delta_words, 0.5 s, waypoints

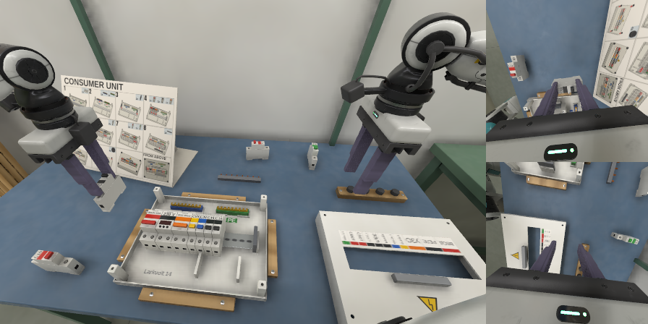R 250 312 299, 0 100 0, 9 0 100, 55. L -341 350 319, 0 100 0, 6 0 100, 44. Base. Camera 475, 0 67 75, 100 0 0

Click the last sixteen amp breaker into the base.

R right 0 L right 62 up 46 near 14 ccw 34 close 10 B500500500
